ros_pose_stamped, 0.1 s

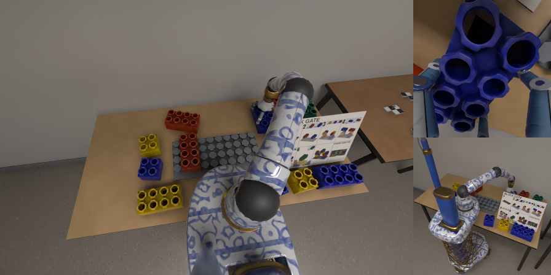R 576 -284 55, 0 -1 -100, 3 100 -1, 119, tips 0 -79 146, 49 35 147, -53 34 148. Base. Head -8 60. Camera 6 141 859, 50 -7 -87, -14 -99 0
pose: {position: {x: 0.5761, y: -0.2840, z: 0.0546}, orientation: {x: 0.013, y: 1.000, z: -0.003, w: 0.001}}
gripper: {position: 0.1189}
thumb: {thumb_x: 0.0000, thumb_y: -0.0793, thumb_z: 0.1458}
index: {index_x: 0.0490, index_y: 0.0346, index_z: 0.1467}
middle: {middle_x: -0.0528, middle_y: 0.0344, middle_z: 0.1480}
base: {forward: 0.0000, left: 0.0000, turn_left: 0.000}
head: {pan: -0.141, tilt: 1.046}

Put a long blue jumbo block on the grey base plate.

pose: {position: {x: 0.5767, y: -0.2787, z: 0.0782}, orientation: {x: 0.013, y: 1.000, z: -0.005, w: 0.001}}
gripper: {position: 0.1037}
thumb: {thumb_x: 0.0000, thumb_y: -0.0616, thumb_z: 0.1496}
index: {index_x: 0.0365, index_y: 0.0162, index_z: 0.1465}
middle: {middle_x: -0.0448, middle_y: 0.0214, middle_z: 0.1490}
